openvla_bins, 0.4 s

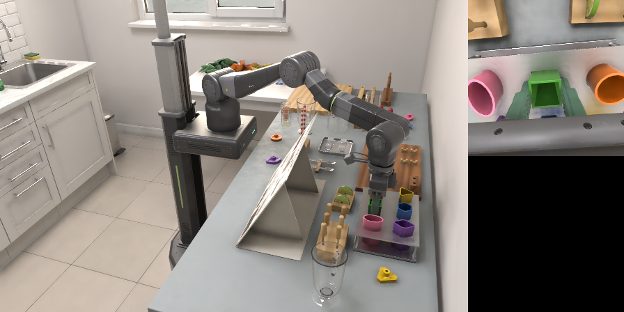R 416 146 1204, 7 86 50, 35 -49 80, 36. Base. Camera 1685, -6 -86 -50

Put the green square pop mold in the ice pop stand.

128 128 128 128 128 128 115 128 128 128
